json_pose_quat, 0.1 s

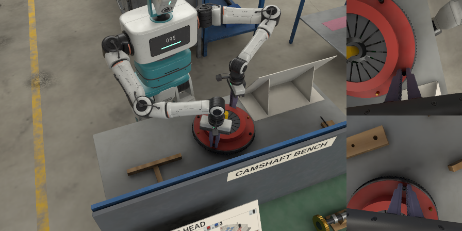R 516 3 62, 0 0 -100, -71 -70 0, 12. L 365 220 62, 0 0 -100, -95 32 0, 12. Base. Camera 1160 -504 1203, -59 29 -75, 49 87 -5
{"right": {"position": [0.516, 0.003, 0.062], "rotation": [0.001, -0.922, 0.388, 0.002], "gripper": 0.012}, "left": {"position": [0.365, 0.220, 0.062], "rotation": [0.000, -0.583, 0.812, -0.002], "gripper": 0.012}, "base": [0.000, 0.000, 0.000]}

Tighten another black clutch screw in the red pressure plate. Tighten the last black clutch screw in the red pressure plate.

{"right": {"position": [0.517, 0.001, 0.062], "rotation": [0.001, -0.828, 0.560, 0.002], "gripper": 0.000}, "left": {"position": [0.365, 0.221, 0.062], "rotation": [0.003, -0.394, 0.919, 0.001], "gripper": 0.000}}
